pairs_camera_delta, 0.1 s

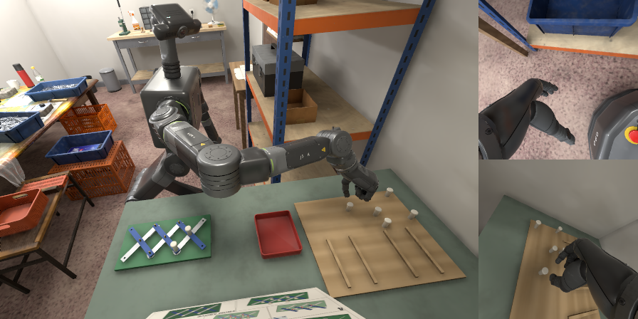R 359 111 672, 6 76 64, 96 13 -25, 13, tips 14 27 124, 15 67 125, 6 43 73, -10 40 66, -22 39 59. L -132 64 1681, -20 96 18, -59 3 -81, 96, tips 15 12 123, 21 -106 124, 4 -106 125, -13 -107 122, -28 -104 102. Base. Camera 1472, -6 -76 -65

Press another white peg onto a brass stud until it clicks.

R: position x=+4 y=+19 z=+23 rotation rx=-0.1 ry=-0.3 rz=-0.3 grip=+1 thumb thumb_x=+0 thumb_y=+0 thumb_z=+0 index index_x=+0 index_y=+0 index_z=+0 middle middle_x=+0 middle_y=+0 middle_z=+0 ring ring_x=+0 ring_y=+0 ring_z=+0 little little_x=+0 little_y=+0 little_z=-1 | L: position x=+0 y=+0 z=+0 | base forward=+0 left=+0 turn_left=+0.0
